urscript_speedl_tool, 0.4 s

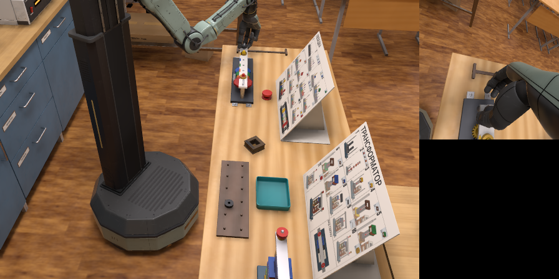R 182 965 1792, -20 93 -32, 50 37 78, 47, tips 22 22 149, 31 88 150, 8 88 150, -13 49 79. Base. Camera 1053, 1 66 75, 100 -2 0

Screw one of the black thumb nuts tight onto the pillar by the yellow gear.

speedl(in_tool([0.007, 0.035, -0.014, 0.00, 0.00, 0.00]), a=5)
rq_move(172)
set_thumb([-0.003, 0.004, 0.000])
set_index([0.000, 0.000, 0.000])
set_middle([0.000, 0.000, 0.000])
set_ring([0.000, 0.000, 0.000])
set_base([0.000, 0.000, 0.000])
